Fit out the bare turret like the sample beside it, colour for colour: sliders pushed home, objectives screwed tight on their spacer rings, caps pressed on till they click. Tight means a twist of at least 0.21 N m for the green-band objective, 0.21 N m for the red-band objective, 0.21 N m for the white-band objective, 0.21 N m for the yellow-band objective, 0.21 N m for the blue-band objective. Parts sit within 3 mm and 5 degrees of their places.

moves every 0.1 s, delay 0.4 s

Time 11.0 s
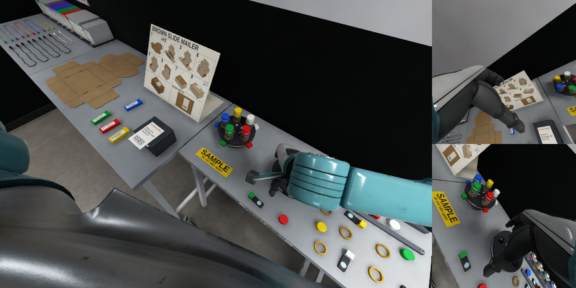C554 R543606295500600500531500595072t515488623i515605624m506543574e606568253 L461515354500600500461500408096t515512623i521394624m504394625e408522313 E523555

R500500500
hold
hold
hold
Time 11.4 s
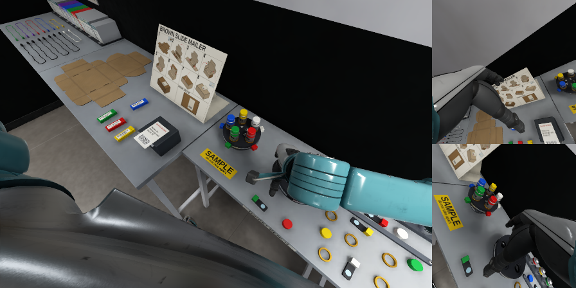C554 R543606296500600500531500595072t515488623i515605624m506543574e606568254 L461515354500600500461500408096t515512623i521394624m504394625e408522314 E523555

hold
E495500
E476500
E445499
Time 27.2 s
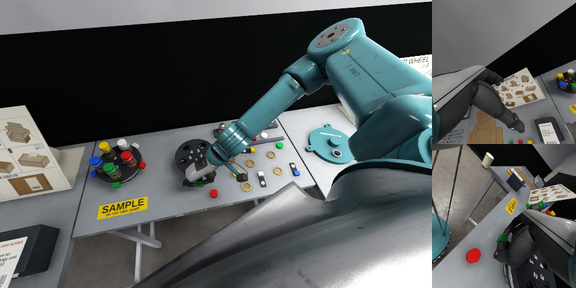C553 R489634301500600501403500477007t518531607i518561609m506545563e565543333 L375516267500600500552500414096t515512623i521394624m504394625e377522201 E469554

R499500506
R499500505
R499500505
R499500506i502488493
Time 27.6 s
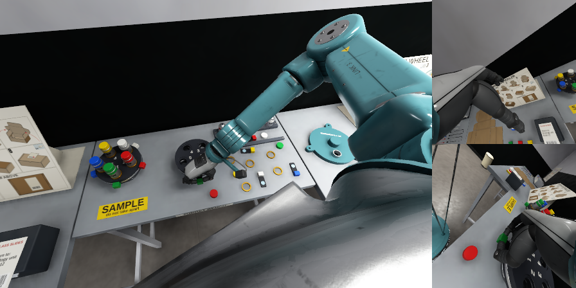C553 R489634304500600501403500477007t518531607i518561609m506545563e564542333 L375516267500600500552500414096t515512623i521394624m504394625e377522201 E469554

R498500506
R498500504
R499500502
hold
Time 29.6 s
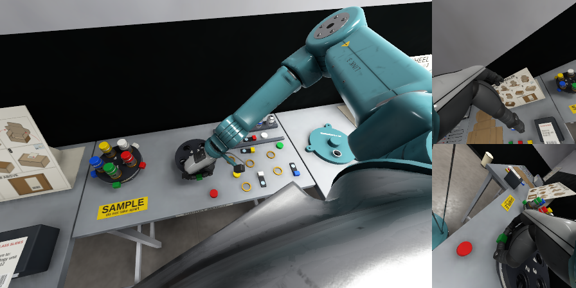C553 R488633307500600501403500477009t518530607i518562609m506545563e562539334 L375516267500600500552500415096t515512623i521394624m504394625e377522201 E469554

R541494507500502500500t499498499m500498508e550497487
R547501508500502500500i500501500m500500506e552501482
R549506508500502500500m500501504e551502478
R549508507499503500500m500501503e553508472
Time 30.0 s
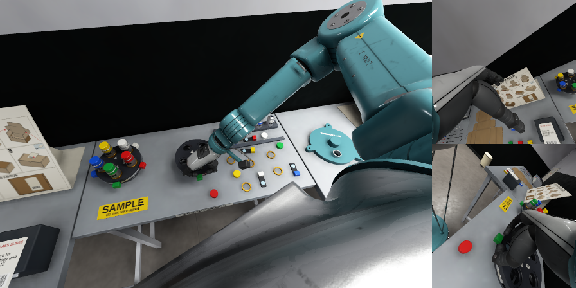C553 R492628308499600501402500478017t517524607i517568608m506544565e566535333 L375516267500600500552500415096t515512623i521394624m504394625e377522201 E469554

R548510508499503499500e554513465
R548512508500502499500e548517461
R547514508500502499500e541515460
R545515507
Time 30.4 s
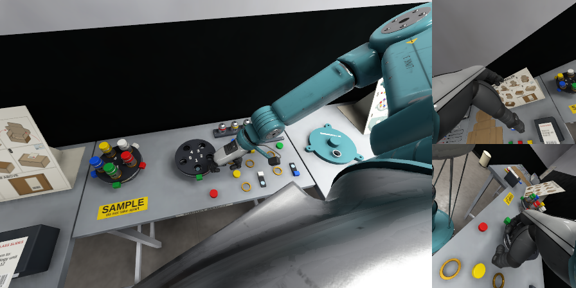C553 R512628311499600501402499481019t517523606i517571608m506544573e588535325 L375516267500600500552500415096t515512623i521394624m504394625e377522201 E469554

R538513507500501500500
R529512505500501500500
R518510503
R509507502
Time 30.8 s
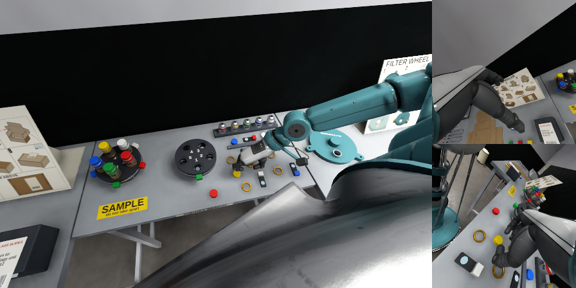C553 R533633314500600500401500486019t517523606i517570608m506544574e609541309 L375516267500600500552500414096t515512623i521394624m504394625e376522201 E469554

R504505501
R502503501
hold
hold
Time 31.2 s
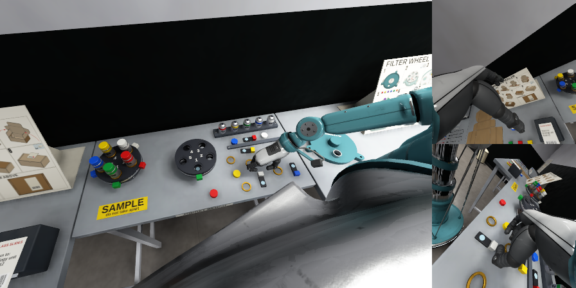C553 R543638316499600500401499487019t517523606i517570608m506544574e616543300 L375515267500600500552500414096t515512623i521394624m504394625e376522201 E469554

hold
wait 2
R500509499500501500500
R500517499500501499500t500503500i500497500
R500520500t501505500i501495500
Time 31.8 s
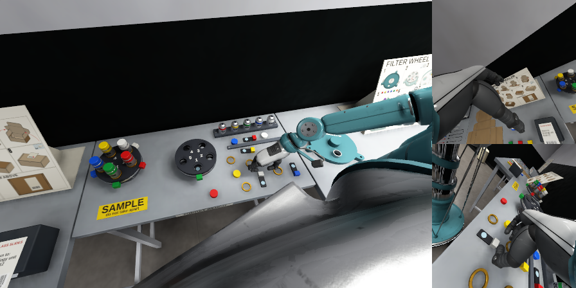C553 R544639316500600500401500487019t517523606i517570608m506544574e616543301 L375516267500600500552500415096t515512623i521394624m504394625e377522201 E469554

R499518501i501495500e489505512
R500511500i501495500
R500504499i500495500
Rt500501500i500495500
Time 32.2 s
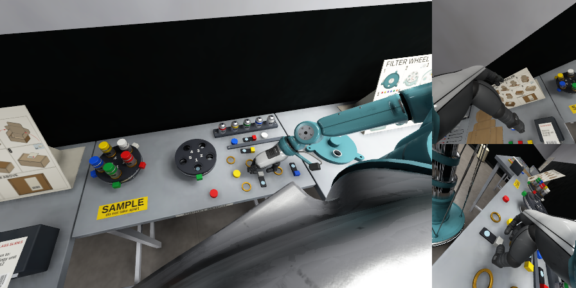C553 R544644316500600500401500488017t517524606i517569608m506544574e614543304 L375516267500600500552500415096t515512623i521394624m504394625e377522201 E469554

R500500500t500502500i500495500
Ri500499500
Rt500502499i501497498m500500499
Rt500506497i501494496m500500497
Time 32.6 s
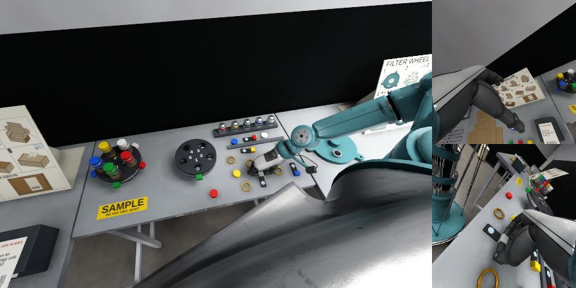C553 R544648316500600500401500488010t518528606i518563608m506544574e611545307 L375515267500600500552500415096t515512623i521394624m504394625e377522201 E469554

Rt501508496i502491495
Rm500500497
Rt501508496i502489495m500500497
R500499500m500500497
R500493500m500500497
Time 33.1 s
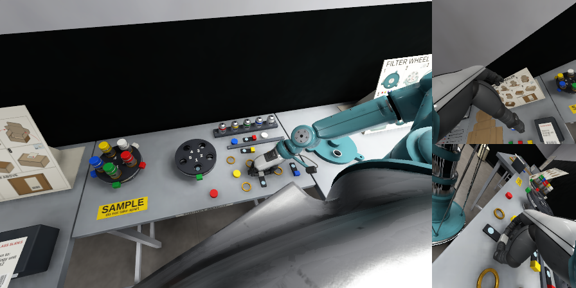C553 R544648316500600500401500488007t518530606i518561608m506544573e611545307 L375515267500600500552500414096t515512623i521394624m504394625e377522201 E469554

R498487502500501500500
R489483512500504501500m500500497
R478482524500508500500e496500503
R470483533500510500500t499508496m500500497e489505512
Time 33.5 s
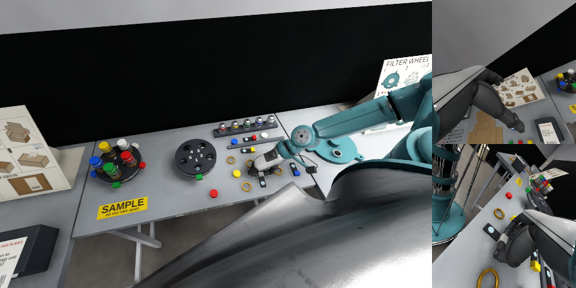C553 R544648316500600500401500488007t519531606i518561608m506544569e611544307 L375516267500600500552500414096t515512623i521394624m504394625e377522201 E469554

R466487536499512500500
R464488538500513501500
R463489537500513501500m500501498
R463490537500513500500
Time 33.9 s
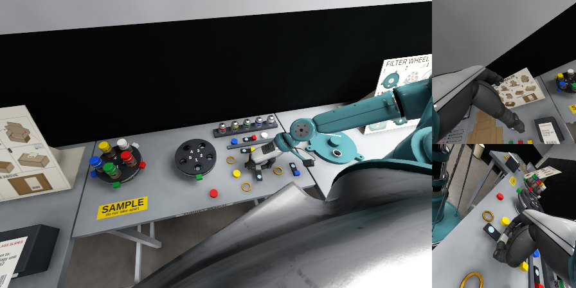C553 R539641322500600500400500494007t519531606i518561608m506544566e611544307 L375515267500600500552500414096t515512623i521394624m504394625e377522201 E469554

R462491537500513500500
R461492536501514500500
R462494533501514500500
R465496527500512501500
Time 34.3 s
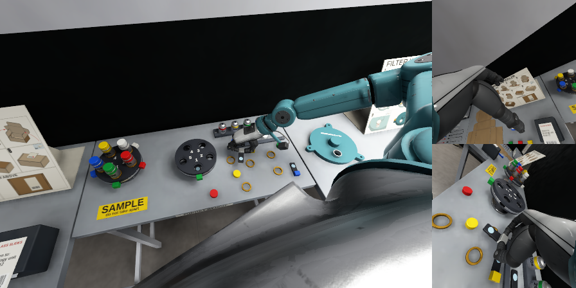C553 R524635337500600500401500512007t518531607i518561608m506544564e602545315 L375515267500600500552500415096t515512623i521394624m504394625e377522201 E469554

R470499519500509501500e473504512
R480502509501506500500e480503508
R488503502501504500500
R495503498
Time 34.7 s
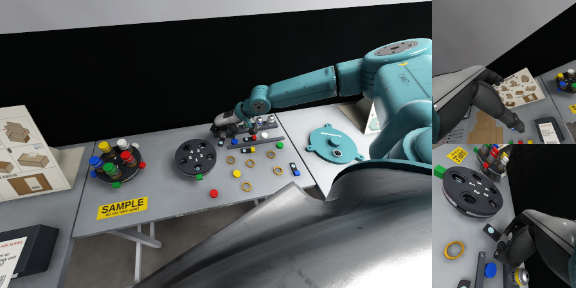C553 R508632352500600500405500531007t518531607i518561608m506545562e589547325 L375515267500600500552500415096t515512623i521394624m504394625e377522201 E469554

R498502498
hold
hold
hold
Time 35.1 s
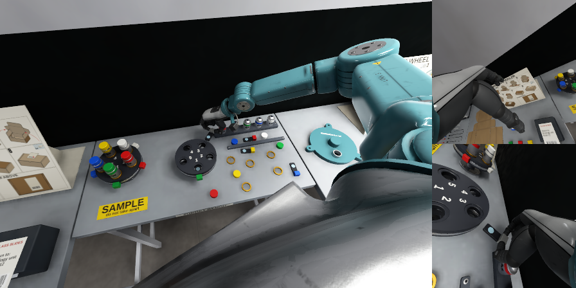C553 R498633357500600500409500541007t518531607i518561608m506545562e580549328 L375516267500600500552500415096t515512623i521394624m504394625e377522201 E469554

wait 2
R500500499500499500500
R500500499500497501500
R499500498
R498500496499499501500
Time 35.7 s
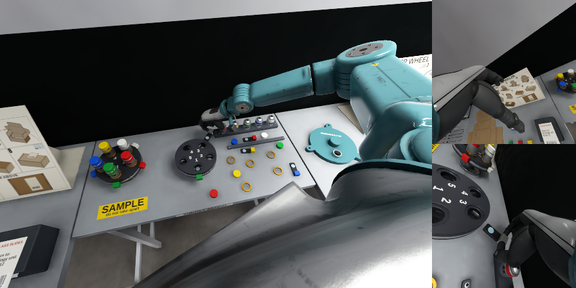C553 R497633357499600500409499541007t518531607i518561608m506545562e580550328 L375516267500600500552500415096t515512623i521394624m504394625e377522201 E469554

R498501494
R498500494
R498500495
R497500495
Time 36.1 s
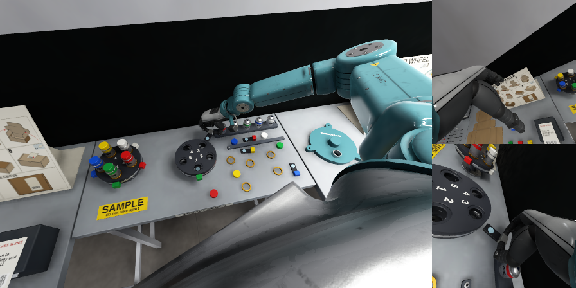C553 R497633356498600500408499538007t518531607i518561608m506545562e580549328 L375516267500600500552500415096t515512623i521394624m504394625e377522201 E469554

R497500494
R498500494
R498500495
R498500495
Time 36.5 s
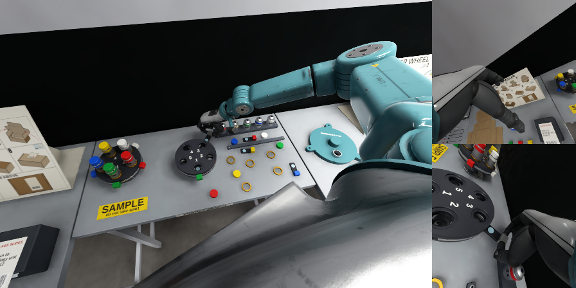C553 R496633354498600499408498538007t518531607i518561608m506545562e580550328 L375516267500600500552500414096t515512623i521394624m504394625e377522201 E469554

R498500494
R498500494
R498500494
R498500495
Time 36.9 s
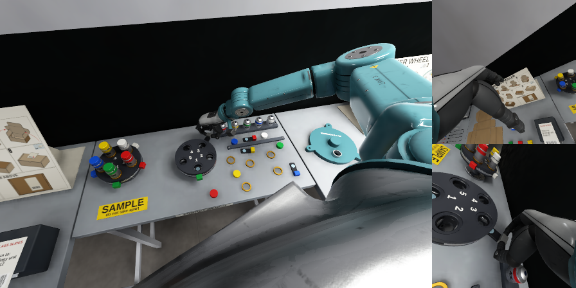C553 R495633352498600499408499538007t518531607i518561608m506545562e580551328 L375516267500600500552500414096t515512623i521394624m504394625e377522201 E469554

R498500495
R497500494
R497500494
R498500494
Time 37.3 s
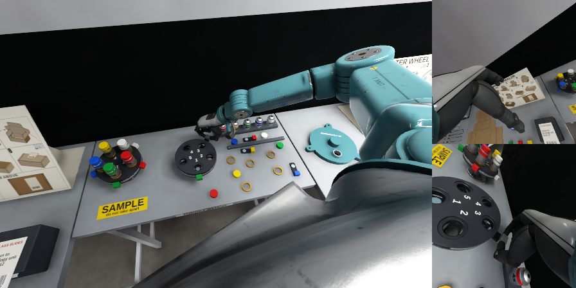C553 R494633349498600499408498538007t518531607i518561608m506545562e580552328 L375516267500600500552500414096t515512623i521394624m504394625e377522201 E469554

R498500495
R498500495
hold
hold
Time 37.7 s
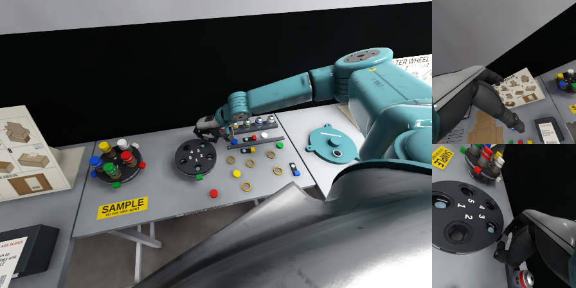C553 R493633347498600499408498538007t518531607i518561608m506545562e580552328 L375516267500600500552500414096t515512623i521394624m504394625e377522201 E469554

hold
Rt500506497i501492496
R499499498t500502499i500498499
R499498498t500499500i500501500
R499496499t500498500i500501500
R500492499t500497500i500502500
R503487499500499500500t500497500i500502500
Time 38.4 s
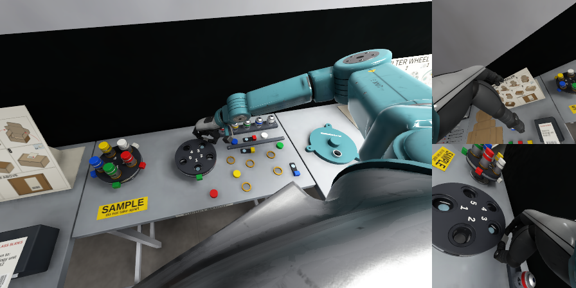C553 R493634346498600499408499538007t517531607i518561608m506545562e580553327 L375516267500600500552500415096t515512623i521394624m504394625e377522201 E469554

R517485495500497500500t500494501i499507499m500499502
R533486490500495500500t500495500i499507499m500499506
R545492486500493499500
R551498484500492499500m500500506
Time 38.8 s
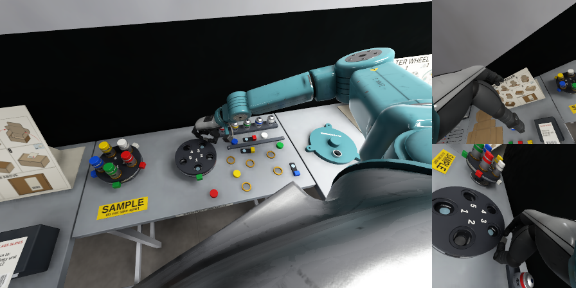C553 R493631345498600499408498538011t517529607i518564609m506545562e580552328 L375516267500600500552500415096t515512623i521394624m504394625e377522201 E469554

R552502483500492500500m500500506
R552505482500492500500m500500505
R552506482500492499500
R552506483499492499500m500500502
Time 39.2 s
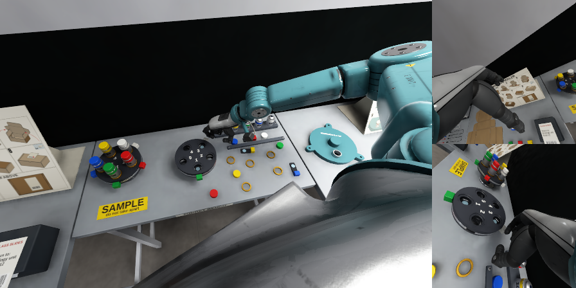C553 R507626340499600500405499530019t517523607i517571608m506544568e592547323 L375516267500600500552500414096t515512623i521394624m504394625e376522201 E469554

R552507484499491499500
R553509483500491499500
R552509483500491500500e522496464 Le500499500
R552510483500492500500e518498465
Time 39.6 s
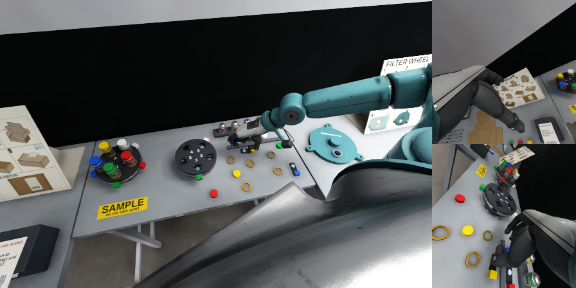C553 R527628334499600500402499520019t517523607i517571608m506544573e609543309 L375516267500600500552500414096t515512623i521394624m504394625e377522201 E469554

R551510484500492500500e515500467
R551511484500491499500e512501470
R544511486500492499500
R536511488500494499500
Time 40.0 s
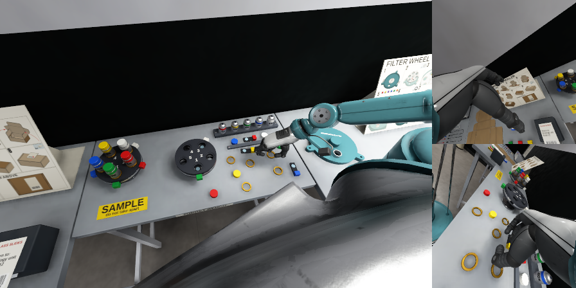C553 R550631326499600500400500508019t517523607i517571608m506544574e620540293 L375515267500600500552500414096t515512623i521394624m504394625e377522201 E469554

R525509492500496499500
R514507496
R507505499500499500500
R503503499
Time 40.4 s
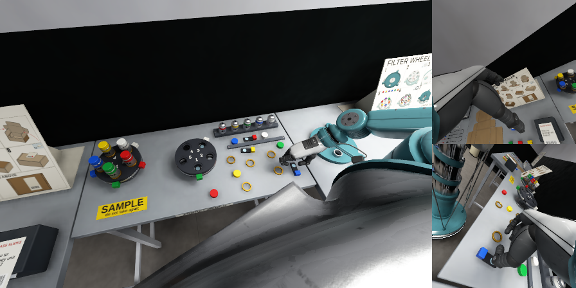C553 R571635319499600500400499497019t517523607i517571608m506544574e626540280 L375515267500600500552500414096t515512623i521394624m504394625e377521201 E469554

hold
R500501500500500499500
hold
hold
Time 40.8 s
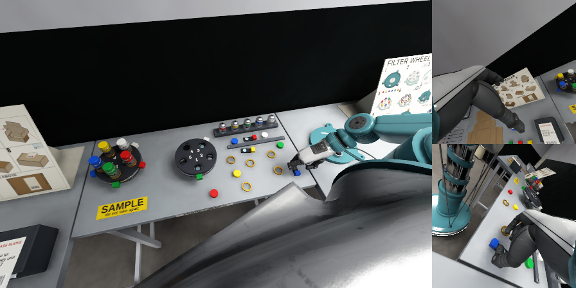C553 R579638317499600500400499493019t517523607i517571608m506544574e627541277 L375515267500600500552500414096t515512623i521394624m504394625e377521201 E469554

hold
R500508500
R499516499t500503500i500497500
R499519499t500505500i500495500
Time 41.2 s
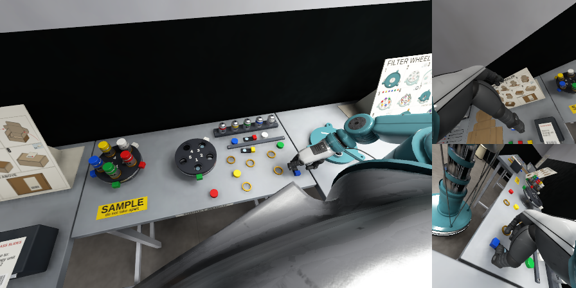C553 R579638317500600500400500493019t517523607i517571608m506544574e627541278 L375515267500600500552500415096t515512623i521394624m504394625e377521201 E469554

R500518500e494503516
R500511500i501495500e496501511
R500504500t500502500i501495500e498500505
Ri500495500e500500500
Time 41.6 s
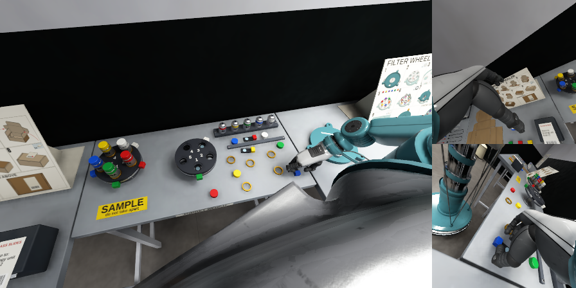C553 R579643317500600500400500492017t517524607i517569608m506544574e626542280 L375515267500600500552500415096t515512623i521394624m504394625e377521201 E469554

Rt500502500i500495500
Rt500503500i500495500
Rt500501499i500498499
Rt501504497i501496497m500500498
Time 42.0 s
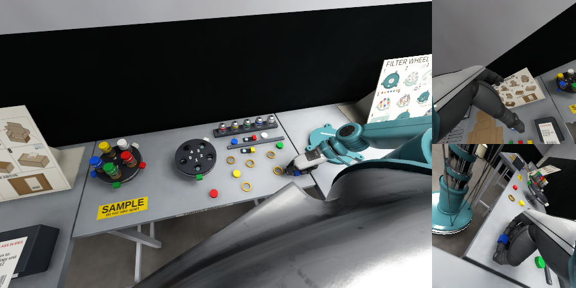C553 R579648317500600500400500492010t517528607i518563608m506544574e624544285 L375516267500600500552500415096t515512623i521394624m504394625e377522200 E469554

Rt501508496i502493495m500500497
Rt501508496i502492495m500500497
Rt501509496i502489495m500500497
R500499500m500500497
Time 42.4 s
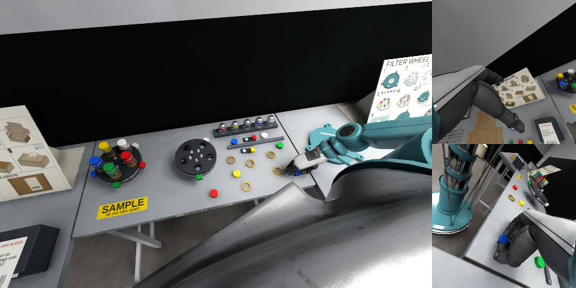C553 R579647317500600500400500493008t517529607i518561609m507544574e624544284 L375516267500600500552500415096t515512623i521394624m504394625e377522200 E469554

R500493500t500508496m500500497
R498486500m500500497
R488478498500503500500
R476473498500506500500m500500497
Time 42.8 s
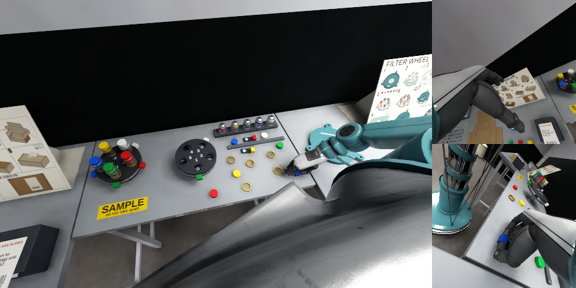C553 R579647317500600500400500493007t518531606i519561608m507544570e624544284 L375516267500600500552500415096t515512623i521394624m504394625e377522200 E469554

R463476497500510500500
R455483496500512500500m500500497
R458489496500510501500
R464493497500509501500
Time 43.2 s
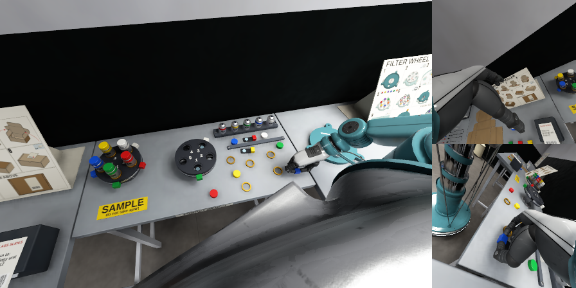C553 R575640317500600500400500496007t518531607i519561608m507544567e625541281 L375516267500600500552500414096t515512623i521394624m504394625e377522200 E469554

R468494497500508500500m500501498
R469494497499507501500
R470495497499508501500
R471496497500508500500
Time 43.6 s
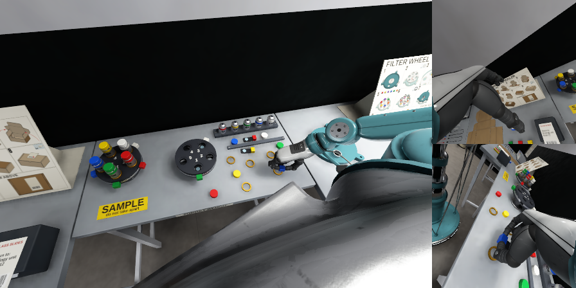C553 R558634315501600500401501510007t518531607i519561608m507544564e625537284 L375516267500600500552500415096t515512623i521394624m504394625e377522200 E469554

R471496498500508500500
R465495498500509500500
R457494497500511500500
R451492497501513500500
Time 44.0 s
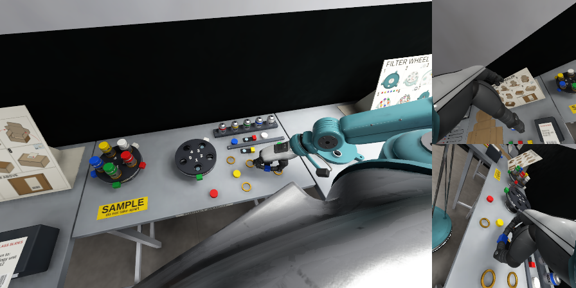C553 R545631314500600499402500521007t518531607i519561608m507545562e621537292 L375516267500600500552500415096t515512623i521394624m504394625e377522200 E469554

R447492497501514501500
R446492496500514501500
R446493495500514501500
R446494495500514501500
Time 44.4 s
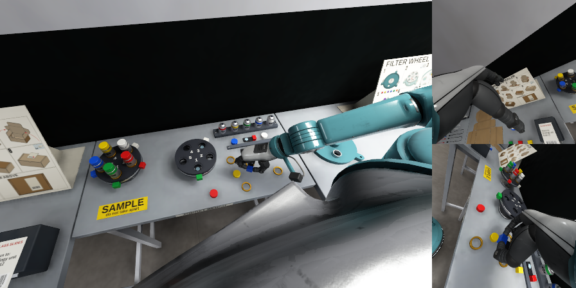C553 R528629312501600500406501535007t518531607i519561608m507545562e615543302 L375516267500600500552500415096t515512623i521394624m504394625e377522200 E469554

R446494496500514500500
R446495496500513500500
R446495496500513500500
R447496496501514500500
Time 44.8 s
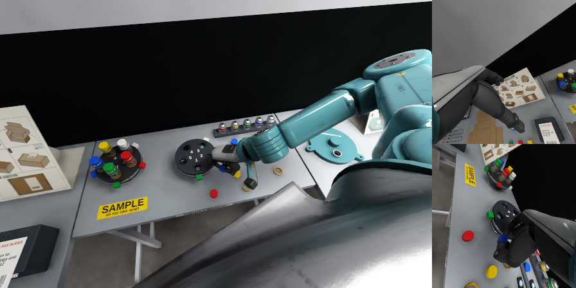C553 R505626311500600500415500553007t518531607i519561608m507545562e594551321 L375516267500600500552500415096t515512623i521394624m504394625e377522200 E469554

R446496496501514500500e433513499
R446499497500514501500e436510493
R446502498500514501500e440510487
R458510500501512500500
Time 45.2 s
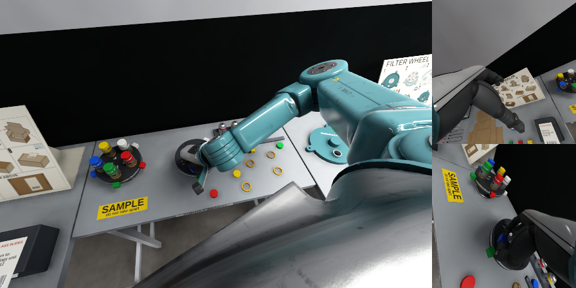C553 R482624309500600500428500569007t518531607i519561608m507545562e565560330 L375516267500600500552500415096t515512623i521394624m504394625e377522200 E469554

R476520504501509500500
R491522506500505501500
R501516505
R503509503
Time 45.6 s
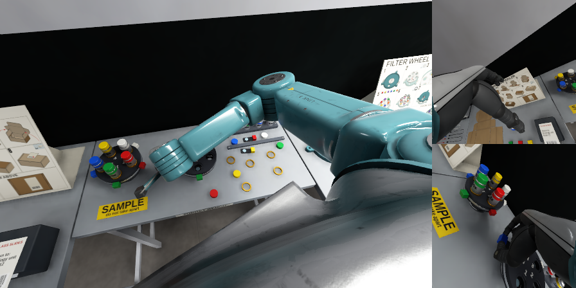C553 R459624308500600500444500583007t518531607i519561608m507545562e537565327 L375516267500600500552500415096t515512623i521394624m504394625e377522200 E469554

R503505501
R502503501
hold
hold
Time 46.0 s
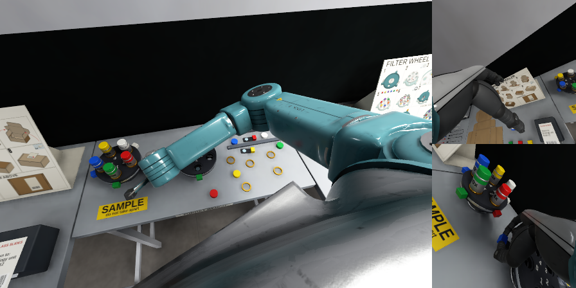C553 R455632310500600500450500587007t518531607i519561608m507545562e531570323 L375516267500600500552500414096t515512623i521394624m504394625e377522200 E469554

hold
hold
hold
R502500500501501499500
R503500501
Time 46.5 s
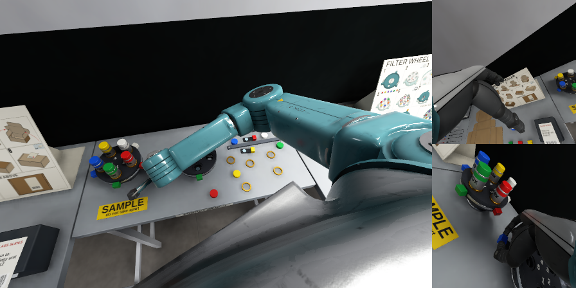C553 R456633310499600500450500587007t518531607i519561608m507545562e532571323 L375516267500600500552500414096t515512623i521394624m504394625e377522200 E469554

R504501502501501499500
R505501503
R505500503
R505499503
R505500503
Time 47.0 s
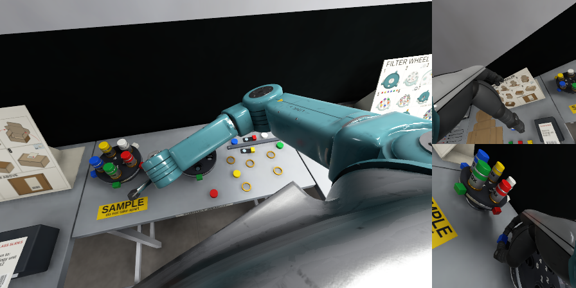C553 R456633310500600501451499587007t518531607i519561608m507545562e532571323 L375516267500600500552500415096t515512623i521394624m504394625e377522200 E469554

R505500503
R505500502
R505500502e503496503
R505500503
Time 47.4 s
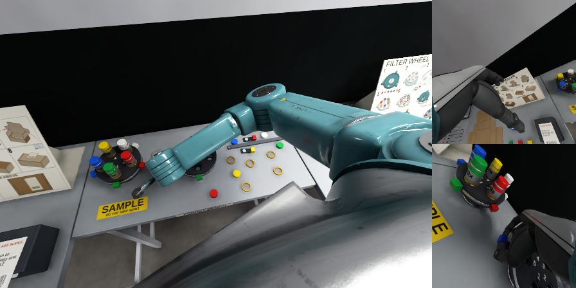C553 R459633312501600501451499587007t518531607i519561609m507545562e534571324 L375516267500600500552500414096t515512623i521394624m504394625e377522200 E469554

R505500503
R505500503
R505500503
R505500503
